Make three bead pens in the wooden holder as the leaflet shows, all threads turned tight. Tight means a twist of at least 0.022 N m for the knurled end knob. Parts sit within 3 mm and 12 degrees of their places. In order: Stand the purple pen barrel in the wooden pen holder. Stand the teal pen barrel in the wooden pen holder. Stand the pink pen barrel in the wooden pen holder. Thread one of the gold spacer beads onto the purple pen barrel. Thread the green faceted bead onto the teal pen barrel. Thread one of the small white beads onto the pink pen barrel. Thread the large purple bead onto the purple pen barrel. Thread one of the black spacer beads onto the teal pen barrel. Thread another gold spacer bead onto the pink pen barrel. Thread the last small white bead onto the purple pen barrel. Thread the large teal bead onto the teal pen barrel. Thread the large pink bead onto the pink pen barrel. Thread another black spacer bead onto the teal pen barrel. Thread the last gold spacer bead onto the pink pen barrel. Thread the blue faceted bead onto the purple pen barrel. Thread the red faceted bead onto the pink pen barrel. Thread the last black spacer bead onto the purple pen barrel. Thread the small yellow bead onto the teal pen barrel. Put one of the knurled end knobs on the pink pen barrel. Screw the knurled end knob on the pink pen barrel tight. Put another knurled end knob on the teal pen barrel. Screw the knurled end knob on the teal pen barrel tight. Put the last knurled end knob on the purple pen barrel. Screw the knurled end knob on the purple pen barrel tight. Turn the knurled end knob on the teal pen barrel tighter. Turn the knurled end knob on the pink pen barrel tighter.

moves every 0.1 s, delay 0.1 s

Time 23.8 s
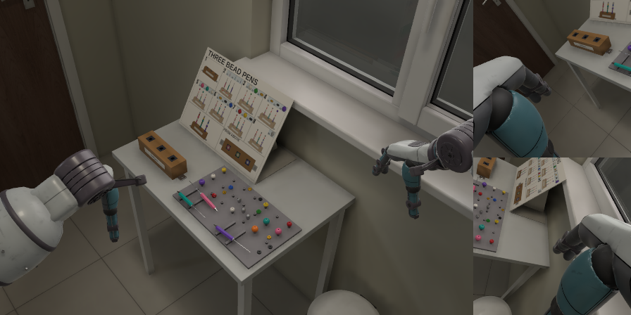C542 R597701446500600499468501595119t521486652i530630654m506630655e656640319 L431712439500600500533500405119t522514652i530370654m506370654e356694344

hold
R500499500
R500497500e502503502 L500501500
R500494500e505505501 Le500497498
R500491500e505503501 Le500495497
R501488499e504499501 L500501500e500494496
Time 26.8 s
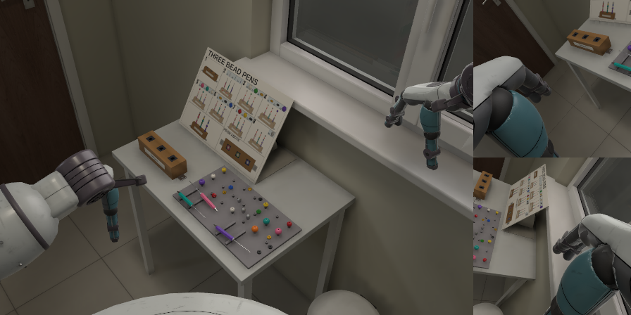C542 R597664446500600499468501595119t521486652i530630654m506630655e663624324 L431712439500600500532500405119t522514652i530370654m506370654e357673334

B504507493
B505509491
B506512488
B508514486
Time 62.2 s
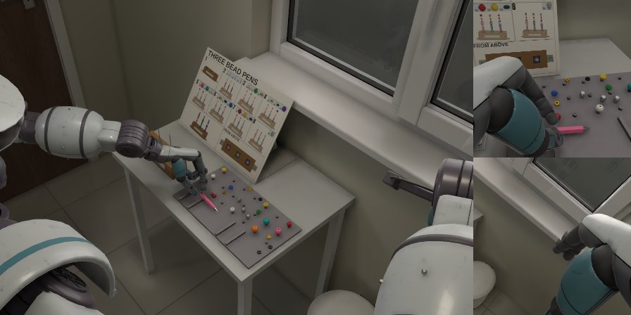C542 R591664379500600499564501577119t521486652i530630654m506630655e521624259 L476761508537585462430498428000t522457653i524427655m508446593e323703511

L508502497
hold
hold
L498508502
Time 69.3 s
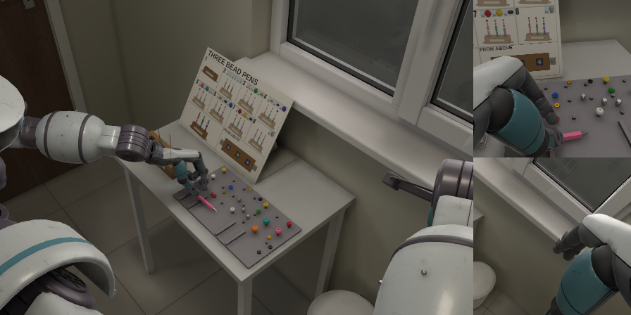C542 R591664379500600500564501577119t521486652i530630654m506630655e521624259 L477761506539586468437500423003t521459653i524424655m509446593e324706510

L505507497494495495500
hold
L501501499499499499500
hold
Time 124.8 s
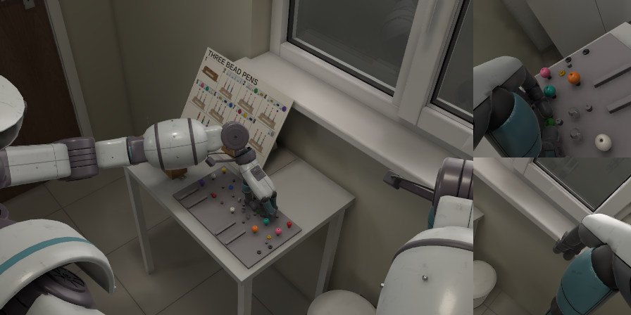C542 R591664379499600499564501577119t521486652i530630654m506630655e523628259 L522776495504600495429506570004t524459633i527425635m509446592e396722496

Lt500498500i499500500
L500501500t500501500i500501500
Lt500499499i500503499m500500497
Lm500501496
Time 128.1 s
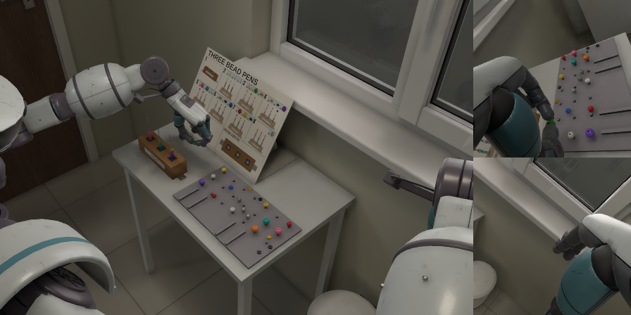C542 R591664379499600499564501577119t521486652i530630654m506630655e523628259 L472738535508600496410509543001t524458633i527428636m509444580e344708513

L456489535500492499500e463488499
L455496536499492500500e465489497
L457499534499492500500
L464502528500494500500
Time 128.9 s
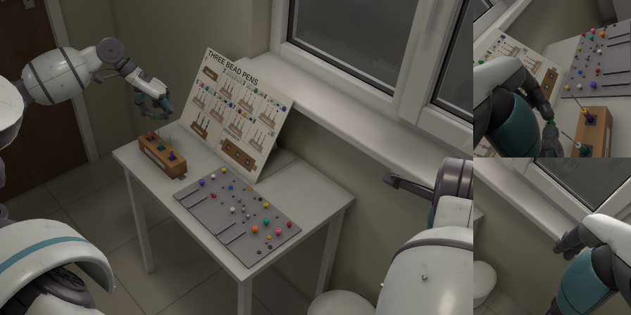C542 R591664379499600499564501577119t521486652i530630654m506630655e523628259 L442734558510599497404511525001t524458633i527428636m509444580e321701511

hold
hold
L500502499500500497500
L499504498499500493500
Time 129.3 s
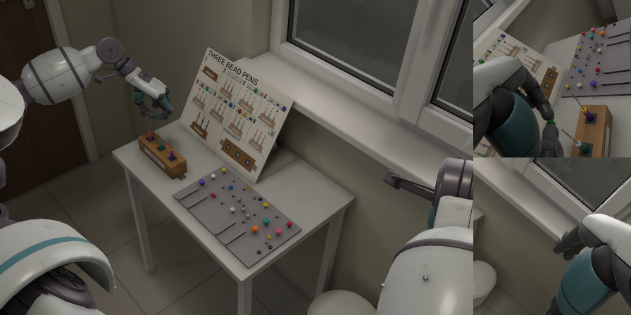C542 R591664379499600499564501577119t521486652i530630654m506630655e523628259 L442734558510599497404510525001t524458633i527428636m509444580e321701511

L498505498497500490500
L498505498497500489500t500497499i501504498
L499506498498500489500
L499506498498500491500
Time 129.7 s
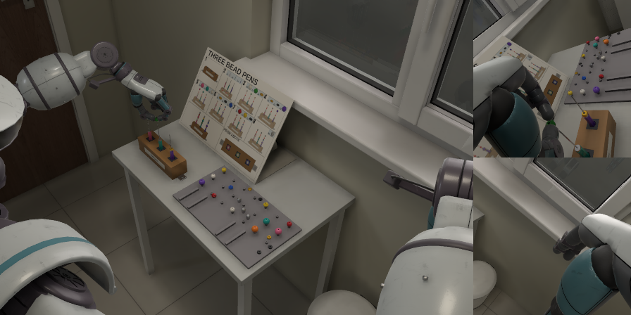C542 R591664379499600499564501577119t521486652i530630654m506630655e523628259 L442735557522597494406523525001t524458633i527428636m509444580e317705508

L500505499
L500505500499500498500
L500504500
L500504500
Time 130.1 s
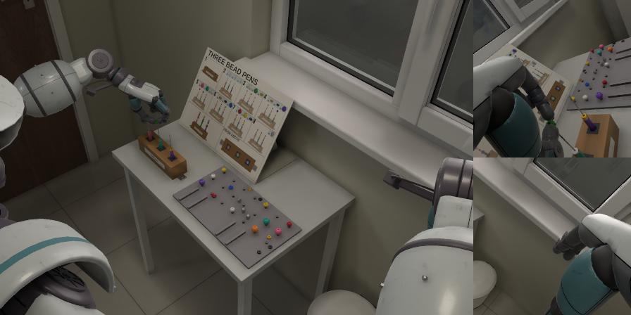C542 R591664379499600499564501577119t521486652i530630654m506630655e523628259 L443738556530595492408531524001t524458633i527428636m509444580e315708505

L500500500
hold
hold
hold
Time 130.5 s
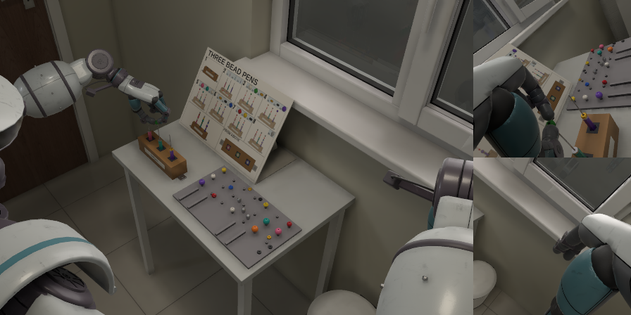C542 R591664379499600499564501577119t521486652i530630654m506630655e523628259 L442738556530595492408531524001t524458633i527428636m509444580e315708505

hold
hold
L500492499
L500485500
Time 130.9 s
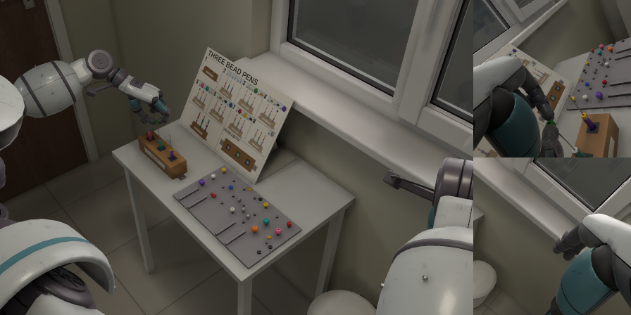C542 R591664379499600499564501577119t521486652i530630654m506630655e523628259 L442738556530595492408531524001t524458633i527428636m509444580e315708505

L497487504
L494496507500500499500
L494501506
hold
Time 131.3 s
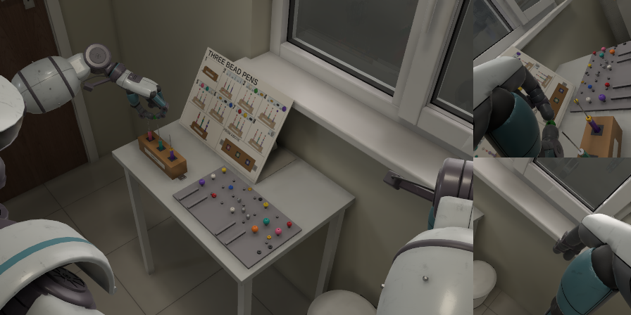C542 R591664379499600499564501577119t521486652i530630654m506630655e523628259 L441734558531595492408532524001t524458633i527428636m509444580e315707506

L500500500
hold
hold
hold
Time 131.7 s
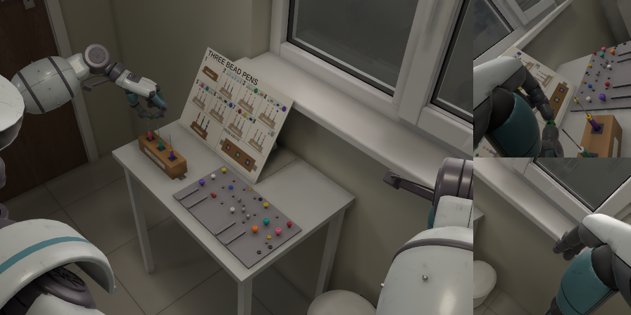C542 R591664379499600499564501577119t521486652i530630654m506630655e523628259 L441734558531595492408532524001t524458633i527428636m509444580e314707506

L501501500
L502502499
L503503498
L503504497
L504504497
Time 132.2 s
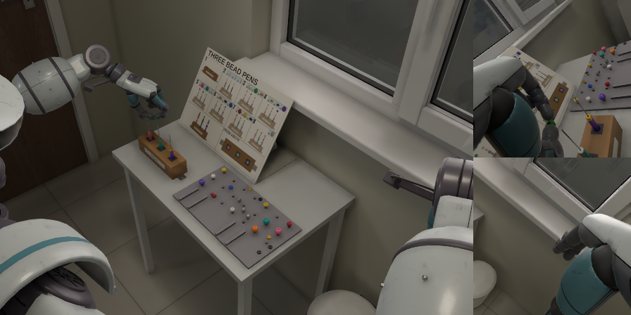C542 R591664379499600499564501577119t521486652i530630654m506630655e523628259 L441734558531595492408532524001t524458633i527428636m509444580e315707506

L504504497
L503503497
L502504498499500501500
L502504499
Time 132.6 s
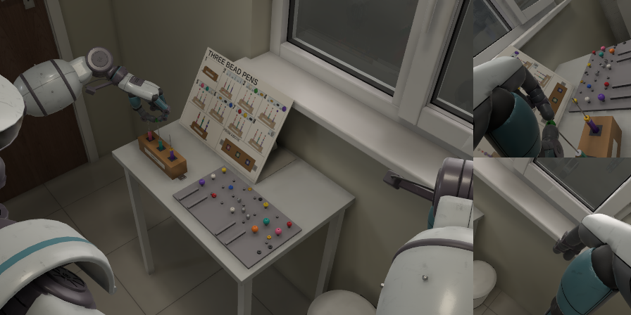C542 R591664379499600499564501577119t521486652i530630654m506630655e523628259 L443736557531595492408532524001t524458633i527428636m509444580e315708505

L501504500
L500504500
L499505500
L500505500
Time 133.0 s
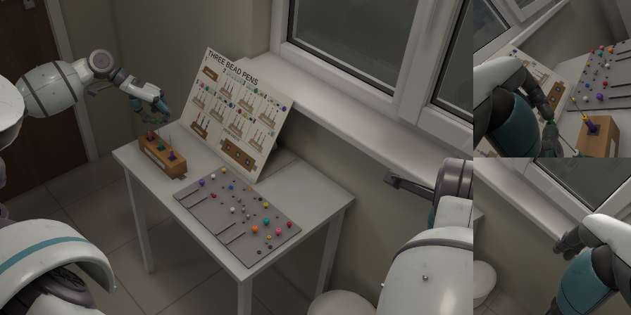C542 R591664379499600499564501577119t521486652i530630654m506630655e523628259 L443738556530595491408531524001t524458633i527428636m509444580e316709505

L500504500
L500500500
hold
hold
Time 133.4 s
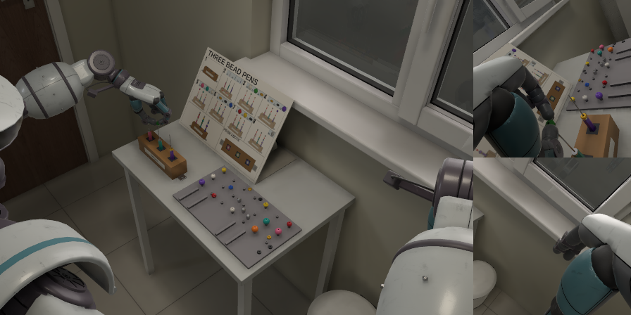C542 R591664379499600499564501577119t521486652i530630654m506630655e523628259 L443738556530595491408531524001t524458633i527428636m509444580e316709505

hold
hold
hold
L500492500
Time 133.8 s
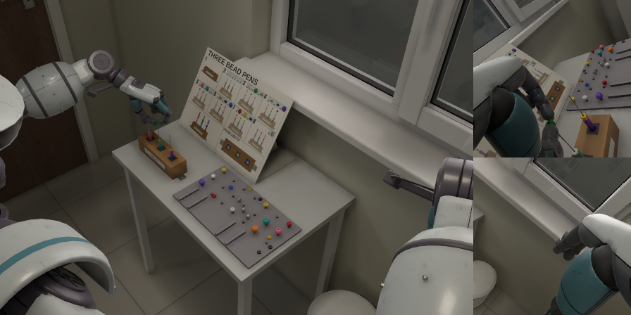C542 R591664379499600499564501577119t521486652i530630654m506630655e523628259 L443738556530595491408531524001t524458633i527428636m509444580e316709505

L499485501
L496486504501501499500
L493494507
hold
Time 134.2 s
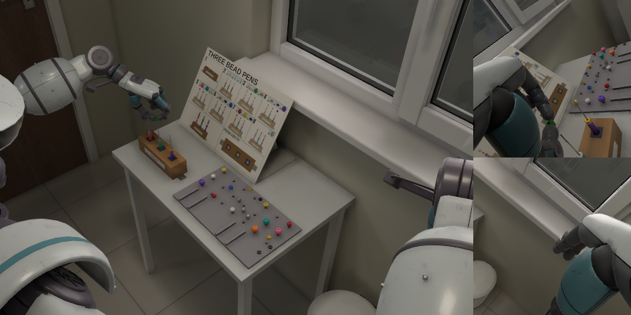C542 R591664379499600499564501577119t521486652i530630654m506630655e523628259 L443734557530595492408531524001t524458633i527428636m509444580e316708506

L498499503
hold
hold
L500501499
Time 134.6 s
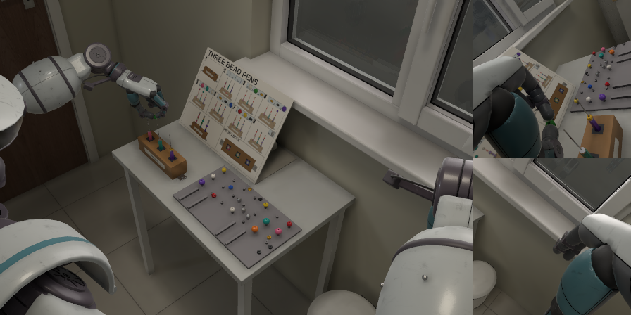C542 R591664379499600499564501577119t521486652i530630654m506630655e523628259 L441734558531595492408532525001t524458633i527428636m509444580e316708506

L501502498
L501504497500499500500
L502504496
L501504496
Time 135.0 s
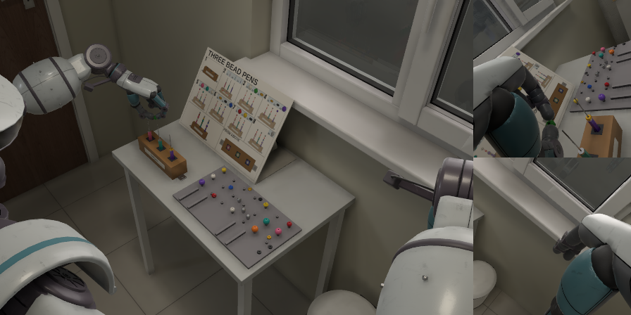C542 R591664379499600499564501577119t521486652i530630654m506630655e523628259 L442734558531595492408532525001t524458633i527428636m509444580e315708505

L502504496
L501505497
L501505498
L500505499
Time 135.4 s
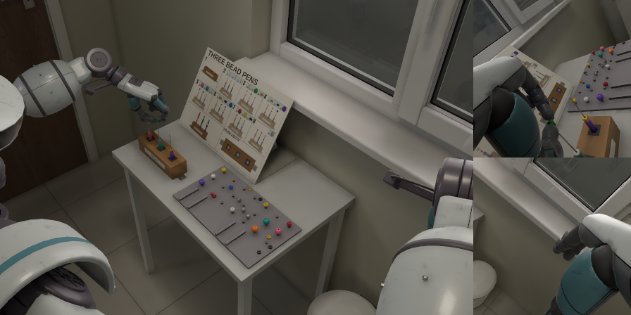C542 R591664379499600499564501577119t521486652i530630654m506630655e523628259 L442736556531595492408532524001t524458633i527428636m509444580e315709505

L500505499
L500505500
L501505500
L500500500
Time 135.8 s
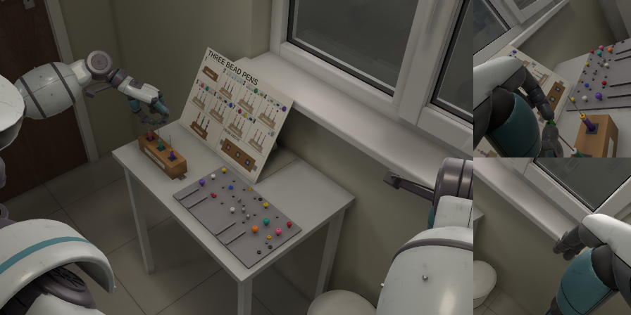C542 R591664379499600499564501577119t521486652i530630654m506630655e523628259 L442738556531595492408532524001t524458633i527428636m509444580e315710504

hold
hold
hold
hold
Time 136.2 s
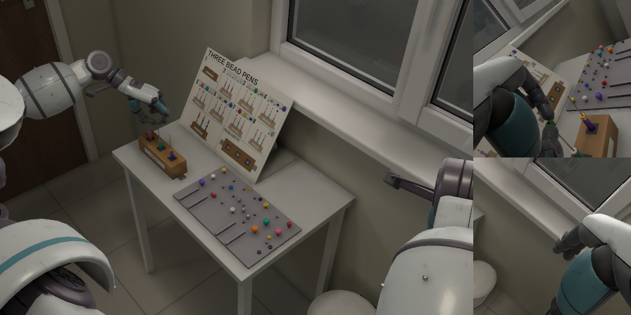C542 R591664379499600499564501577119t521486652i530630654m506630655e523628259 L442738556531595492408532524001t524458633i527428635m509444580e315710504

hold
L500495500
L501489500
L502481499
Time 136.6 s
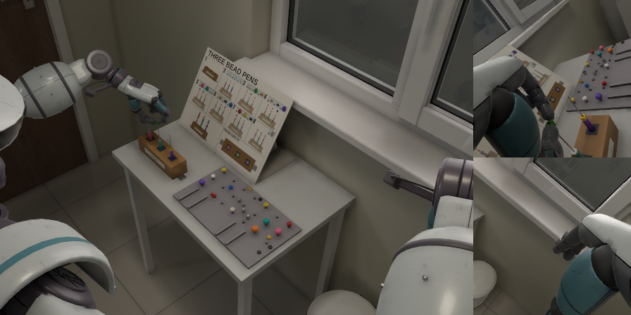C542 R591664379499600499564501577119t521486652i530630654m506630655e523628259 L442737556531595492408532524001t524458633i527428635m509444580e315709504

L506478495500501501500
L521485485501503502500
L536497473501506503500
L545507467501508504500
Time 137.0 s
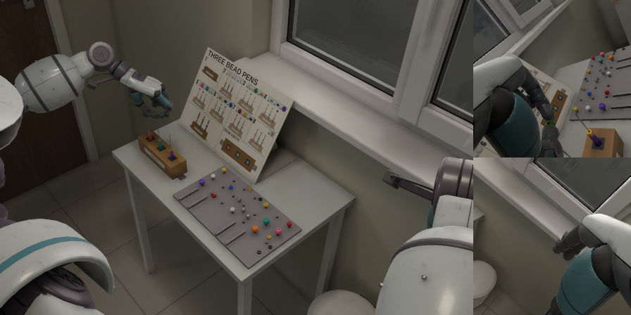C542 R590664379499600499564501577119t521486652i530630654m506630655e523628259 L448730552529595492408530527001t524458633i527428635m509444580e317707506

L546507467501508504500e537506508
L545509467501508504500e537506507
L543512467502508503500t502497499e538508504
L543516467502508503500e539510501
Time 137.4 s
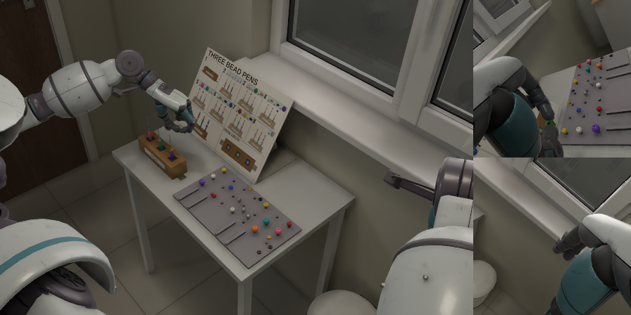C542 R591664379499600499564502577119t521486652i530630654m506630655e523628259 L466734538522597490410524537001t524458633i527428635m509444580e332710509

L542519468502508503500
L541523469502507503500
L540525470502507503500
L540525470502508503500
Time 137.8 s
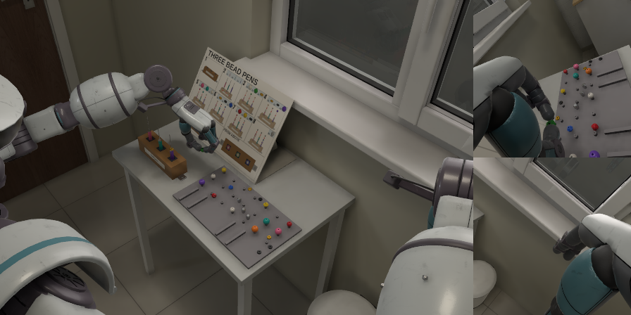C542 R591664379499600499564502577119t521486652i530630654m506630655e523628259 L482743525517598491414519548001t525458633i527429635m509444580e349715509

L540525470502508503500
L539527469503507503500
L539527469503507503500e540505493
L539526470503507503500
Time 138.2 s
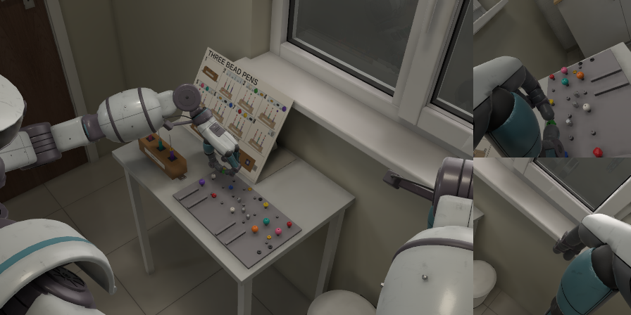C542 R591664379499600499564502577119t521486652i530630654m506630655e523628259 L498754513511599492419513557001t525458633i527429635m509444580e366719506

L539526471502508503500
L539527471502508503500
L538525472503507502500
L531520476503505502500
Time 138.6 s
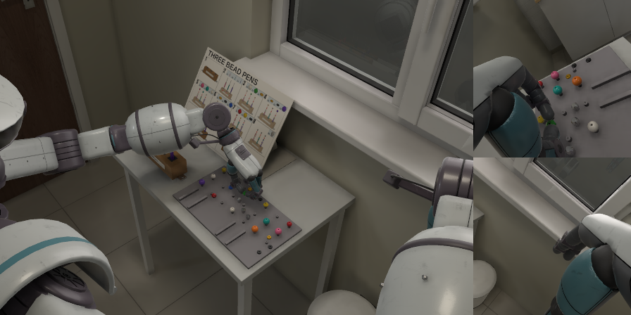C542 R591664379499600499564502577119t521486652i530630654m506630655e523628259 L514764501506600494426508566001t525458633i527429635m509444580e384720502

L522515482502504501500
L511507491
hold
L500499501
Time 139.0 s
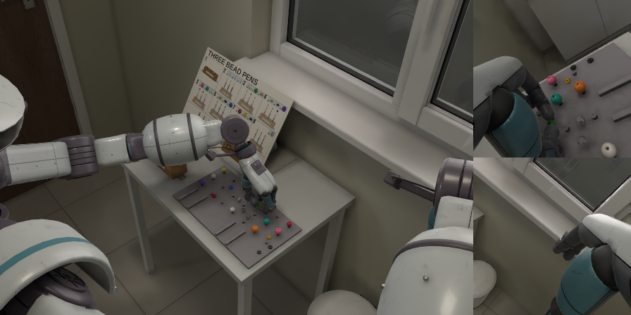C542 R591664379499600499564501577119t521486652i530630654m506630655e523628259 L522770495503600496429506570001t525458633i527429635m509444580e396721497

L500500500500500500500
hold
hold
L501503500
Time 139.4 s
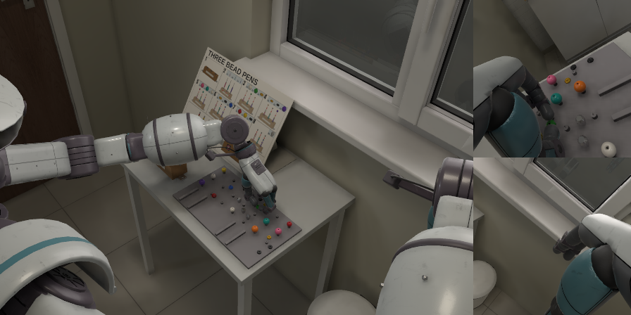C542 R591664379499600499564501577119t521486652i530630654m506630655e523628259 L522770495504600496429506570001t525458633i527429635m509444580e396721497

L500507500
L500510500
L501510500
L501509500
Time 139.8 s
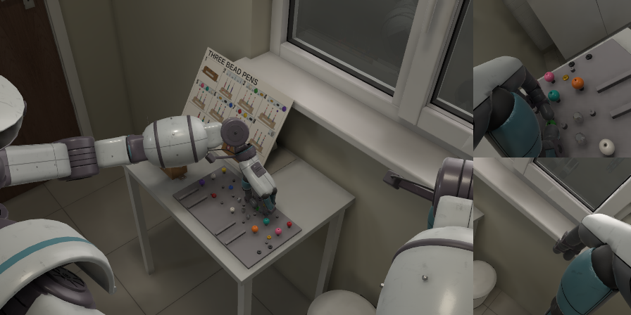C542 R591664379499600499564501577119t521486652i530630654m506630655e523628259 L522773495504600496429506570001t525458633i527429635m509444580e396722496

L500508500t499496499
L500505500
hold
hold
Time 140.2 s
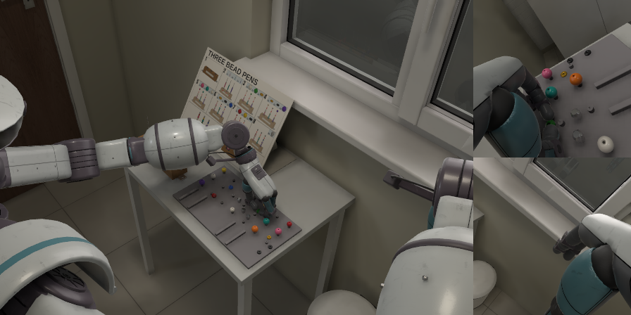C542 R591664379499600499564501577119t521486652i530630654m506630655e523628259 L522775495504600496429506570001t524458633i527429635m509444580e396723496

hold
Lt500498499i500502499
Lt501500500i500501500
Lt500501500i500499500
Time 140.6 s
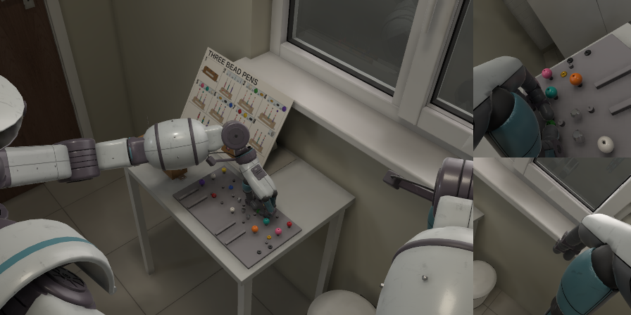C542 R591664379499600499564501577119t521486652i530630654m506630655e523628259 L522775495504600496429506570001t524458633i527428635m509444580e396723496

Lt500501500
Lt500502500i500498500
Lt500502500i500498500
Lt500506501i499494500m500500501
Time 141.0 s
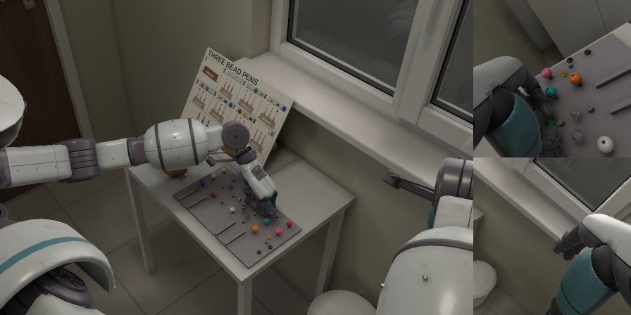C542 R591664379499600499564501577119t521486652i530630654m506630655e523628259 L522775495504600496429506570004t524460633i527427636m509444580e396723495

Lt500506500i499493500m500501506
Lt500503500m500502509
Lm500501509
Lm500500507
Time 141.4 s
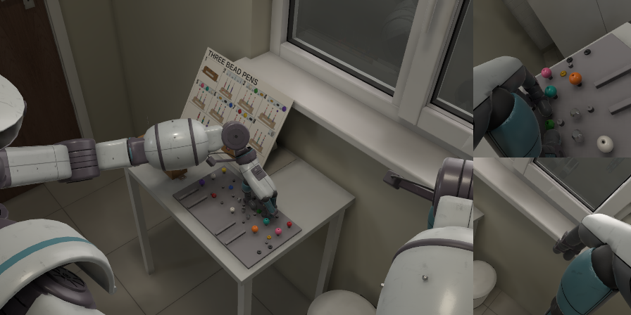C542 R591664379499600499564501577119t521486652i530630654m506630655e523628259 L522775495504600496429506570011t524465634i526420636m509446587e396723495

hold
hold
Lm500500501
L500495500e500495504
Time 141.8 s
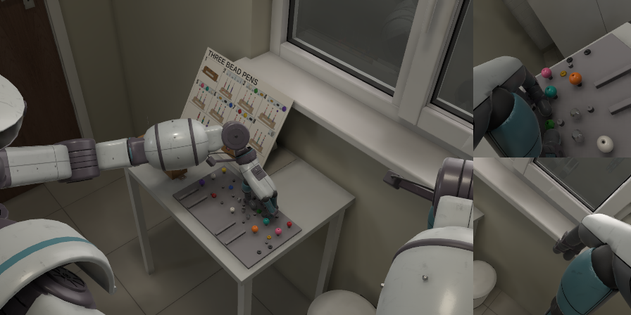C542 R591664379499600499564501577119t521486652i530630654m506630655e523628259 L522775495504600496429506570011t524464633i526420636m509446592e396723495

L500487500
L500480502500501500500
L500479503
L501482505
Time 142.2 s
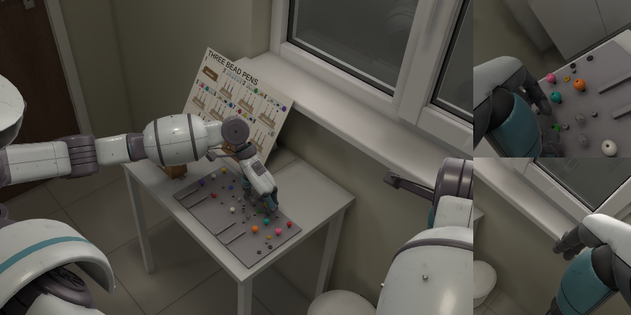C542 R591664379499600499564501577119t521486652i530630654m506630655e523628259 L522770495504600496429506571011t524464634i526420636m509446592e396721497

hold
hold
hold
hold
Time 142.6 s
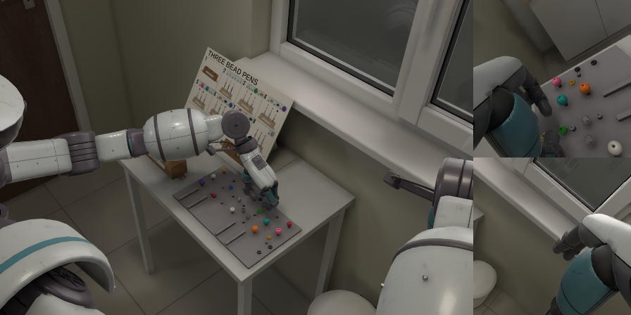C542 R591664379499600499564501577119t521486652i530630654m506630655e523628259 L522767496503600496429506571011t524464634i526420636m509446592e397719498

L500506498
L501512496
L500516496
L500516498500499500500
L500515500
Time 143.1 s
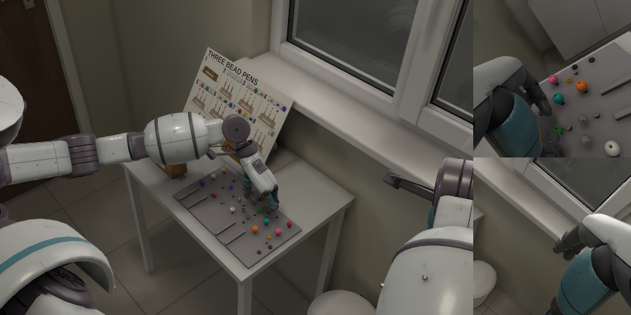C542 R591664379499600499564501577119t521486652i530630654m506630655e523628259 L522770495503600495429506571011t524464634i526420636m509446592e397720497

L501513500
L500507500
hold
hold
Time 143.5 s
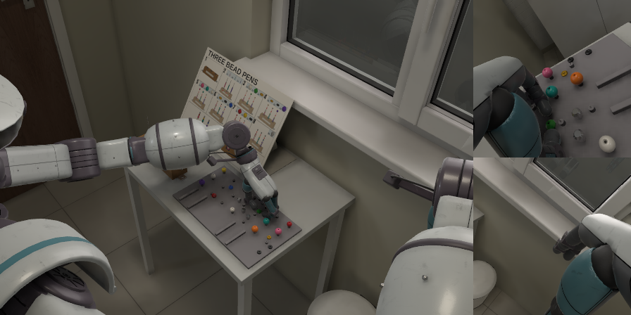C542 R591664379499600499564501577119t521486652i530630654m506630655e523628259 L523775495503600495429506570011t524464634i526420636m509446592e397722496

L500501500
Lt500499500i500502500
Lt500495500i501505500
hold
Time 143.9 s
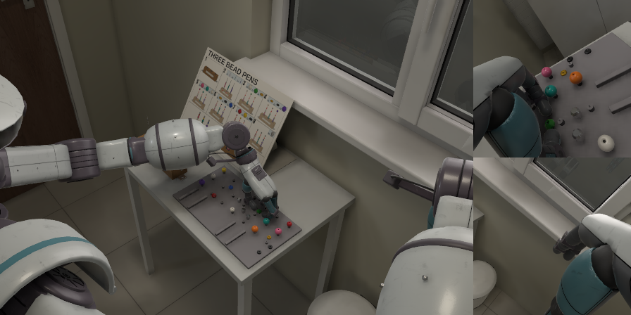C542 R591664379499600499564501577119t521486652i530630654m506630655e523628259 L522776495503600495429506570011t524464634i526420636m509446592e397722495

Li501505500
Lt500498500i500505500
Lt500498500i500505500
Lt500502499i500501499
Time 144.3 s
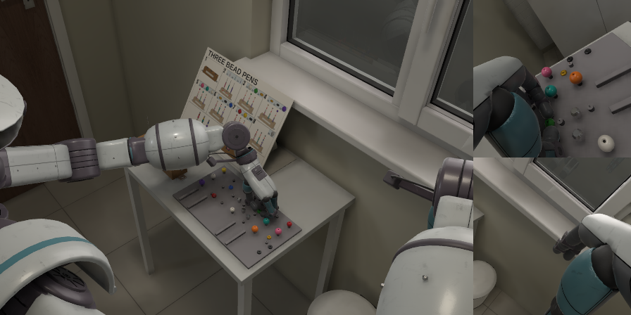C542 R591664379499600499564501577119t521486652i530630654m506630655e523628259 L522776495503600495429506570003t524459634i527426636m509446592e397722495

Lt500499498i500502498m500500499
L500501501t500498498i500503498m500501496
L500502500i500502499
Lt500496499i500503499m500500496
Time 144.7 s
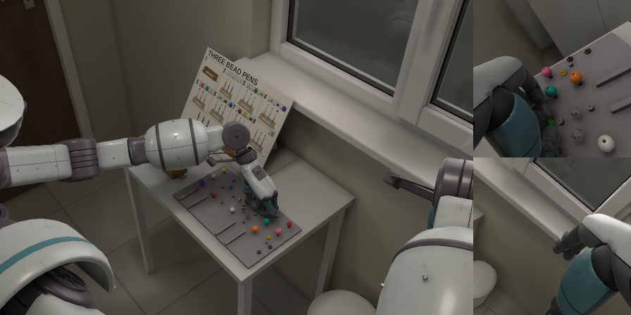C542 R591664379499600499564501577119t521486652i530630654m506630655e523628259 L522776495503600495429506570003t524460633i527428635m509446591e397722495

L500501500m500500496
L500502500m500500496
Lm500500496
Lm500500496
